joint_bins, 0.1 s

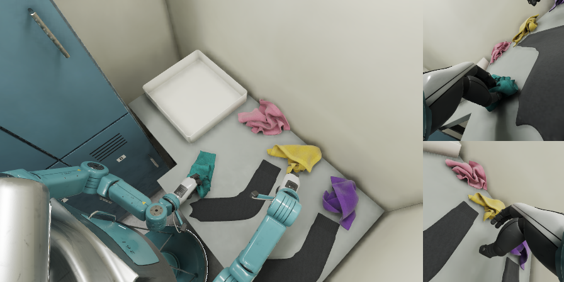R joints 27 12 3 102 12 -86 0, 541 -297 903, 0 0 -100, 100 0 0, 60, tips 15 9 124, 21 84 125, 4 84 125. L joints 32 11 -85 104 -33 -91 85, 394 -16 825, 39 1 -92, -92 -3 -39, 5, tips 16 -38 123, 23 -58 125, 5 -59 124. Torso joints 334. Base. Camera 266 -257 1744, 31 30 -90, 57 -82 -7

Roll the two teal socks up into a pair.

128 128 128 128 128 128 128 158 128 128 128 128 128 128 128 128 128 129 126 132 130 136 124 122 0 128 128 128 128 128 128 128 128 128 128 128 128 128
